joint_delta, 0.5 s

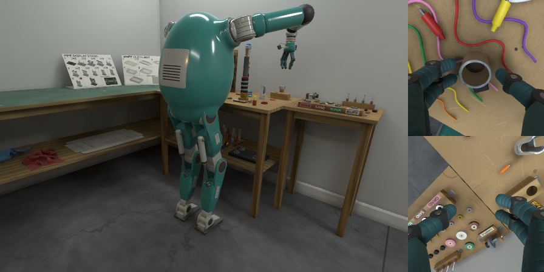R joints 103 65 -91 80 107 -84 -16, 536 -281 1018, 0 0 -100, 63 78 -1, 51, tips 0 -35 146, 12 33 147, -12 34 147. L joints 84 74 -99 107 -94 59 3, 417 310 821, 1 1 -100, 66 -76 0, 51, tips 0 35 145, 12 -34 147, -12 -33 147. Torso joints 482. Base. Camera -1064 -870 1074, 75 58 -32, 63 -78 3

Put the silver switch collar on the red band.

R500500500500500500500501t500500500i500500500m500500500 L500500500501500500500482t500490500i500508500m500508500 B500500500
